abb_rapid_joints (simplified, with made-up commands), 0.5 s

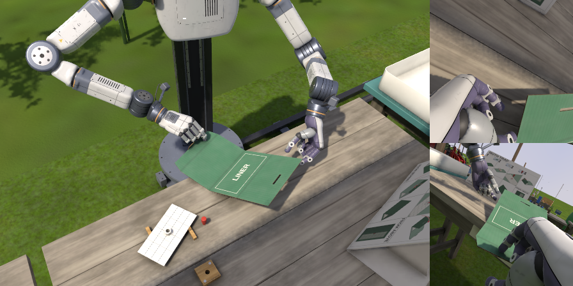R joints 48 61 -95 119 132 14 -63, 421 -82 15, 20 51 -84, 66 56 50, 25, tips 15 19 124, 15 75 125, 6 43 74, -10 40 66, -21 39 60. L joints 23 33 -19 97 51 -67 98, 611 181 62, 24 -87 -42, -56 -48 67, 20, tips 15 -22 124, 15 -72 125, 6 -43 74, -10 -40 66, -22 -39 60. Torso joints 686. Base. Camera 1267 -221 923, -66 15 -74, 23 97 -1
T_ROB_R: MoveAbsJ [48.4,60.8,-95.4,119.4,132.3,14.4,-63.4], v10, fine, tool0;
T_ROB_R: g_MoveTo 24.7;
T_ROB_R: Set_thumb [14.9,19.3,124.1];
T_ROB_R: Set_index [15.1,74.7,125.0];
T_ROB_R: Set_middle [6.2,43.2,73.9];
T_ROB_R: Set_ring [-9.9,40.4,66.2];
T_ROB_R: Set_little [-21.4,39.0,59.9];
T_ROB_L: MoveAbsJ [22.7,32.6,-19.4,97.3,50.6,-66.7,97.8], v10, fine, tool0;
T_ROB_L: g_MoveTo 20.4;
T_ROB_L: Set_thumb [15.0,-22.1,124.3];
T_ROB_L: Set_index [15.3,-71.8,125.2];
T_ROB_L: Set_middle [5.9,-43.1,74.4];
T_ROB_L: Set_ring [-9.9,-40.4,66.1];
T_ROB_L: Set_little [-21.7,-39.1,59.9];
Set_torso [685.9];
Set_base [0.0,0.0,0.0];

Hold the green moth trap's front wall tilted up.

T_ROB_R: MoveAbsJ [48.5,60.8,-95.5,119.4,132.4,14.4,-63.5], v10, fine, tool0;
T_ROB_R: g_MoveTo 24.8;
T_ROB_R: Set_thumb [15.1,19.7,124.1];
T_ROB_R: Set_middle [6.2,43.2,74.1];
T_ROB_R: Set_ring [-9.9,40.5,66.3];
T_ROB_R: Set_little [-21.2,39.0,59.9];
T_ROB_L: MoveAbsJ [25.8,30.2,-21.1,96.7,48.4,-68.6,100.0], v60, fine, tool0;
T_ROB_L: g_MoveTo 8.4;
T_ROB_L: Set_thumb [15.1,-30.8,124.3];
T_ROB_L: Set_index [14.8,-64.5,125.2];
T_ROB_L: Set_middle [5.9,-43.1,74.5];
T_ROB_L: Set_ring [-9.9,-40.4,66.5];
T_ROB_L: Set_little [-21.5,-39.2,60.0];
Set_base [-0.1,0.2,0.0];
